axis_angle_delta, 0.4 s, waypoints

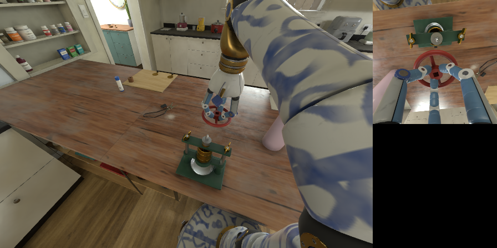R 343 189 286, 5 4 -100, 58 81 6, 20, tips 0 -16 146, 17 8 147, -18 8 146. Base. Head 20 46. Camera 16 179 557, 65 24 -72, 34 -94 0

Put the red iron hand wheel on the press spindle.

position: -5.6 0.8 -1.8; rotation: -0.27 0.59 0.76 6.2; gripper: 0.6; thumb: 0.0 1.6 -0.8; index: -2.3 -1.2 -1.3; middle: 2.2 -1.1 -1.3
base: 0.0 0.0 0.0
